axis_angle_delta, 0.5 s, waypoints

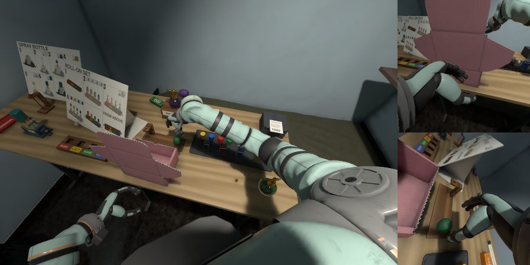R 535 -131 123, 0 0 -100, 93 37 0, 70, tips 12 -2 105, 20 81 106, 5 81 105. L 296 75 136, -6 -72 -70, -100 7 0, 39, tips 12 -14 104, 20 -65 105, 5 -66 105. Base. Head -24 48. Camera 89 -32 652, 57 -27 -77, -41 -91 2

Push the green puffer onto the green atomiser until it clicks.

right position: 0.0 -0.1 0.0; gripper: 8.1; thumb: 0.1 -0.8 -0.1; index: -0.3 0.9 -0.1; middle: -0.1 0.9 0.0
left position: 0.0 -0.1 0.0; rotation: 0.31 -0.80 -0.51 0.2; gripper: 3.9; thumb: 0.0 0.0 0.0; middle: 0.0 0.1 0.0
base: 0.0 0.0 0.0
head: 0.1 -0.1
